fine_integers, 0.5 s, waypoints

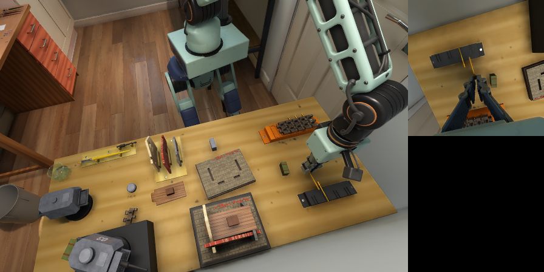R 598 71 65, 0 0 -100, -19 -98 0, 7. Base. Camera 677 -258 619, -49 15 -86, 42 90 -8
59820,7096,6485,31246,-2999,71,661,0,0,0

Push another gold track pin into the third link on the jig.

46095,10898,7928,31275,-3076,-200,0,-4,-6,0
